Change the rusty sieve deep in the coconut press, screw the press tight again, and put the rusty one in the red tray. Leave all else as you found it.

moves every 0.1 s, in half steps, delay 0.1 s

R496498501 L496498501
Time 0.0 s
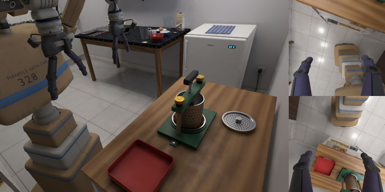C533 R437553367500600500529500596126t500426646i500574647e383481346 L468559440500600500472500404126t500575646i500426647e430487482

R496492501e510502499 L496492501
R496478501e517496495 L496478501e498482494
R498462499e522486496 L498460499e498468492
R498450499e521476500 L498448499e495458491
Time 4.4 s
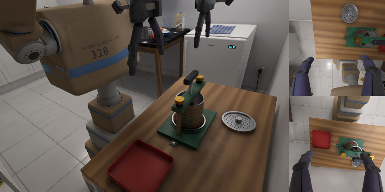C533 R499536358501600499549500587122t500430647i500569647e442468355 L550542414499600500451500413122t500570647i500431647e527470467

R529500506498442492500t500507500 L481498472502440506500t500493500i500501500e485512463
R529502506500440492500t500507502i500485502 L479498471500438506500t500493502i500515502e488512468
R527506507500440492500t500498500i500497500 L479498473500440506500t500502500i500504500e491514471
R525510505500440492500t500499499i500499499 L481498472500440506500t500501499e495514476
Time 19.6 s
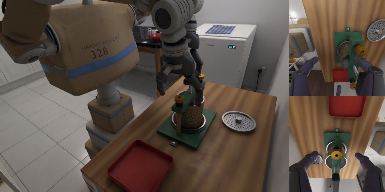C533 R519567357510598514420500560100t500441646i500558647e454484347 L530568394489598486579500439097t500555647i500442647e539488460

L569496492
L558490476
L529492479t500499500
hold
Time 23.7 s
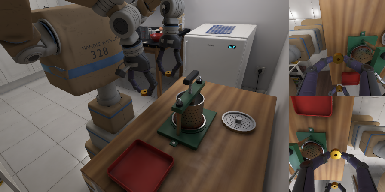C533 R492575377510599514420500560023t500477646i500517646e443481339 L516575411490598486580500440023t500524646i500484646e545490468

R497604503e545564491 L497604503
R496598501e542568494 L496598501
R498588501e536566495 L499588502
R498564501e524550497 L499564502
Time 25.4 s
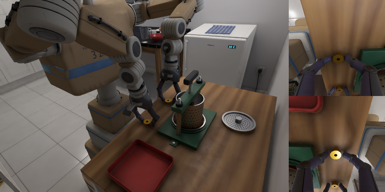C533 R491606377510598514420500560043t500467646i500527646e456501337 L516606411489598486580500440043t500533646i500474646e550512460

R499412502t500502500i500503500 L496414501t500498500i500497500
R497394503e461430508 L497396503
R498390501e455428511 L498390501
R500388500 L500388500t500498500
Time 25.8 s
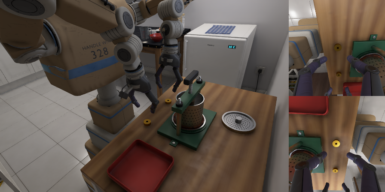C533 R491587377511598514420500560052t500466646i500534646e449490337 L516587411490598486580500440052t500535646i500466646e548501464

R505388496 L505388496e476432526
R522396483 L521396481
R543412468 L542412466
R565442451 L562442450
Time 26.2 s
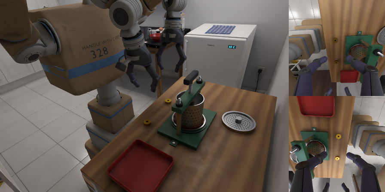C533 R494564375511598514420500560050t500466646i500533646e440477340 L519564408489598486580500440050t500534646i500467646e544486470

R580470440 L580468438
R585498437 L585496435
R582518438 L580518438
R560546455 L559546453
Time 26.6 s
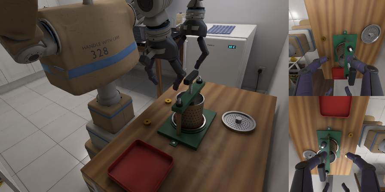C533 R512559362510598515420499560050t500466646i500533646e446477345 L536559395488598487580501440050t500534646i500467646e538484462

R534568473 L534568473
R514570490 L514570490
R502560499 L504560499
R496532501 L499532502
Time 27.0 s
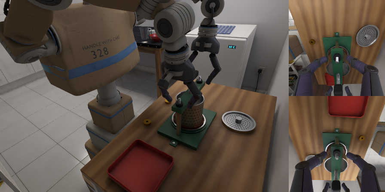C533 R519573357510599514420499560050t500466646i500533646e455487346 L544573390489598487580501440050t500534646i500467646e538493454

L497510503
L497500503
hold
Rt500504500i500496500 Lt500496500i500505500
R498500501
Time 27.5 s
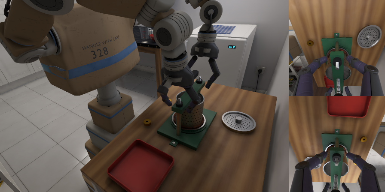C533 R519576357510598514420500560050t500466646i500533646e456489345 L544576390489598486580500440050t500534646i500467646e539495454

Rt500504500i500496500e504500505 L499500502t500496500
Rt500504500i500496500 Lt500496500i500505500
R498498501t500504500i500496500 Lt500496500i500505500
Rt500504500i500496500 Lt500496500i500505500
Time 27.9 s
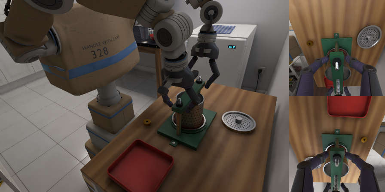C533 R519576357510598514420500560042t500471646i500529646e456489345 L544576390489598486580500440041t500529646i500472646e540495454

Rt500504500i500496500 Lt500496500i500505500
Rt500504500i500496500 Lt500496500i500505500
Rt500504500i500496500 Lt500496500i500499500
Rt500499500i500500501 Lt500496499i500508498
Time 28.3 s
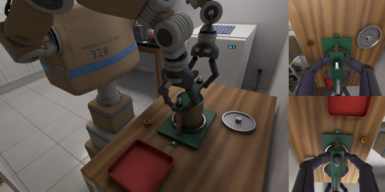C533 R519576357510599514420500560032t500476646i500525646e456489345 L544576390489598486580500440031t500524646i500476647e540495454

Rt500509497i500486496 Lt500486495i500523491
Rt500519493i500472488 L496498501t500477490i500536483
Rt500526489i500462481 Lt500475489i500538481
Lt500474489i500538481
R496492501t500526488i500463481 L497494503
R496476501 L497476503
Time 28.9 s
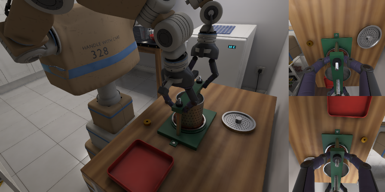C533 R519576357510599514420500560027t500478645i500522646e456489345 L544576390489598486580500440027t500522645i500478646e539495454

R497456503 L499456502
R497442503t500525489 L497442503
R497438503 L497438503
R498438501 L499438502
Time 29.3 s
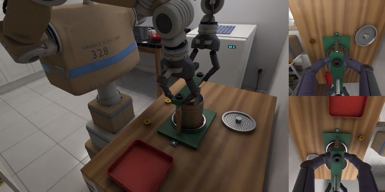C533 R519568357510599514420500560027t500479645i500522646e454485347 L544568390489598486580500440027t500522645i500478646e538491454

R495442504 L493442506
R474452518 L473452521
R449460538 L451460538e506470540
R427474555 L427476557e519476555
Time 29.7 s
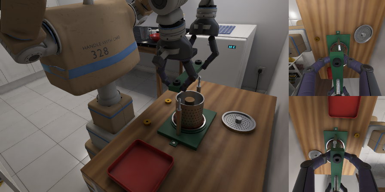C533 R516557359510598514420500560027t500479645i500522646e450479349 L540557392489598486580500440027t500522645i500478646e534485456

R413490566 L414492568e527488557
R414516568e460490470 L414514568e531504547
R422540561e477504473 L422540561e531520528
R444570542e505526475 L444570544e531540505
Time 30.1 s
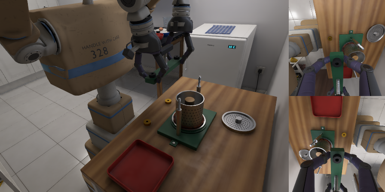C533 R498558372511599513420501560027t500479645i500522646e439474343 L523558405490598486580499440027t500522645i500478646e540482469

R464594525e527542477 L464594527e529554487
R484602511e542554481 L485604513e524560476
R493608504e550562485 L493608506e522566475
R495608504e548568488 L497606503e519570471
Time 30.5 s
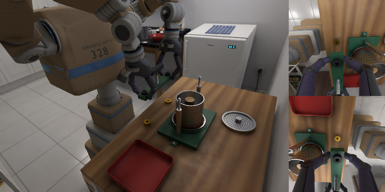C533 R492579377510599514420500560027t500479645i500523646e443481338 L517579410489598486580500440027t500522645i500478646e546492467

R497602503e545570491 L497602503e513570473
R496584501e536562495 L499584502
R496564501e526550496 L498564501
R498538501e516532499 L498538501
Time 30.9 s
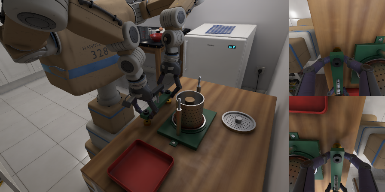C533 R492600377510599514420500560027t500479645i500522646e453496337 L517600410489598486580501440027t500522645i500478646e549506462

R498522501e508520498 L499522502
R498508501e504512501 L499508502
Re502504501
R498498501
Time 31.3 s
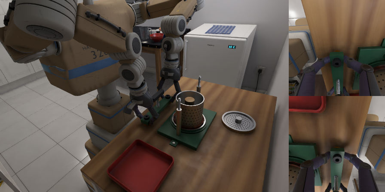C533 R492605377510599514420500560027t500479645i500523646e455500336 L517605410489598486580500440027t500522645i500478646e549511461

hold
R498500501t500519492i500471487 L498500501t500480492i500529487
Rt500507498i500489497 L498502501t500493498i500511497
R498502501t500499500i500501500 Lt500501500i500499500
Rt500497500i500503500 Lt500503500i500497500
Rt500495500i500504500 Lt500505500i500496500
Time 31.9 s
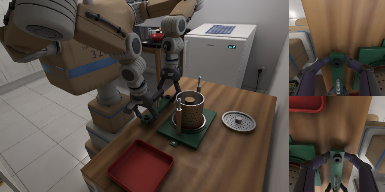C533 R492605377510598514420500560029t500478645i500524646e455500336 L517605410489598486580500440030t500523645i500477646e549511461

Rt500489500i500509500 Lt500518500i500483500
Lt500528500i500472500
Rt500494500i500505500 L499488502t500532500i500466500
L499476502t500522500
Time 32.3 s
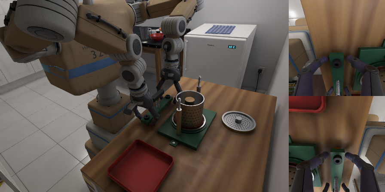C533 R492605377510599514420500560047t500468645i500531646e455501336 L517605410489598486580500440061t500540646i500463647e549511460

Rt500500501 L498454501500498500500
L498432501500496500500
L498410501500490500500i500499500
L498400501498484501500
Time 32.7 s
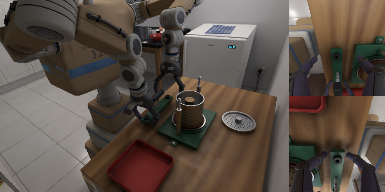C533 R492605377510599514420500560050t500466646i500533646e455501336 L517596410490598486581500441106t500562646i500439647e549505463

L500394494498482501500
L506400479499482502500e479444515
L517422453501480502500e471458488
L526446427500480500500e466476462
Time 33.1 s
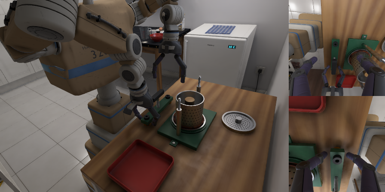C533 R492605377510599514420500560050t500466646i500533646e455501336 L518575408491598483588500452107t500562646i500439647e546492468

L532472413498482501500e465494446
L535490408498482501500
L534504406498488499500
L532518411498494499500
